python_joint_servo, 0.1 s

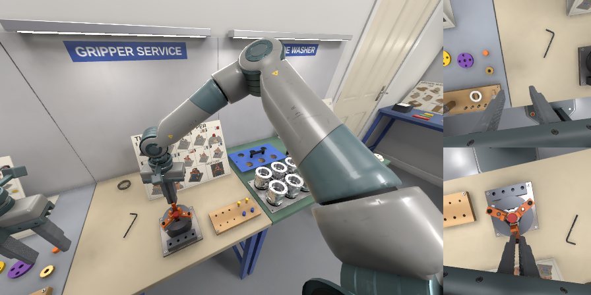R joints 118 10 -125 107 -68 56 101, 532 -9 106, 0 0 -100, 34 94 0, 8. L joints 104 61 -95 130 -81 91 -111, 460 295 161, 0 0 -100, 0 -100 0, 54. Torso joints 663. Base. Camera 136 -35 587, 75 -34 -57, -41 -91 0
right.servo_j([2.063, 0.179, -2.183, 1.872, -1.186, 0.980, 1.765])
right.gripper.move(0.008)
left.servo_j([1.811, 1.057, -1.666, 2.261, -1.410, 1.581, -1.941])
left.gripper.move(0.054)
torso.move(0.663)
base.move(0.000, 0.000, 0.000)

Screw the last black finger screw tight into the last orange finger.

right.servo_j([2.122, 0.134, -2.265, 1.871, -1.107, 0.898, 2.337])
right.gripper.move(0.001)
